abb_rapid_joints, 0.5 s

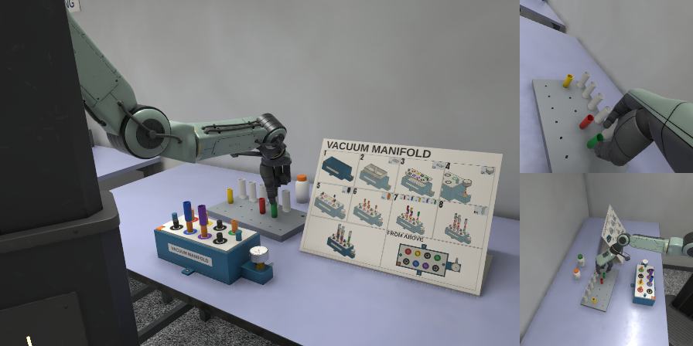R joints 72 27 59 30 -55 -50, 379 -585 90, 6 -4 -100, 84 -54 7, 17, tips 20 31 148, 20 82 150, 8 52 89, -13 48 80. Torso joints 806. Base. Camera -722 -107 545, 88 -35 -31, -39 -92 -6
MoveAbsJ [71.9,26.8,58.6,30.2,-55.5,-50.0], vmax, fine, tool0;
g_MoveTo 16.7;
Set_thumb [19.7,31.2,148.4];
Set_index [20.2,82.0,150.4];
Set_middle [8.2,52.0,89.2];
Set_ring [-13.4,48.1,79.6];
Set_torso [806.5];
Set_base [0.0,0.0,0.0];

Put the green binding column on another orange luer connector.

MoveAbsJ [71.9,28.0,52.1,32.1,-50.9,-53.1], vmax, fine, tool0;
g_MoveTo 16.5;
Set_thumb [19.8,31.2,148.4];
Set_index [20.6,82.4,150.4];
Set_middle [8.2,52.1,89.3];
Set_base [0.1,0.0,0.0];
